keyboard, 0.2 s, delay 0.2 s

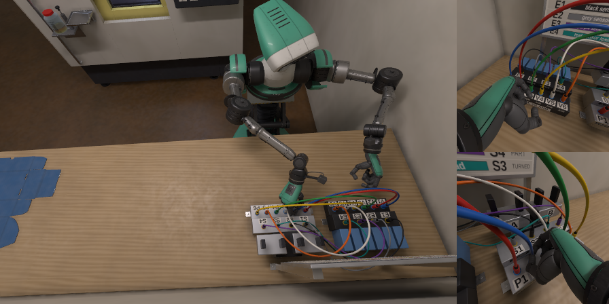R 244 927 183, 35 86 -38, -72 -1 -69, 0, tips 19 38 106, 19 53 107, 6 45 62, -10 43 56, -22 41 51. L 494 884 285, -51 76 -40, -62 0 79, 12, tips 17 -28 107, 17 -66 108, 6 -43 74, -10 -41 66, -21 -39 59. Base. Camera 1003, -4 89 45, 100 5 0

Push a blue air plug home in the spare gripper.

R> a1 r1 z3 thumb -2 -23 11 index -4 25 9 middle 0 -1 8 ring 0 -3 5 little 0 -3 5 L> r7 w10 z6
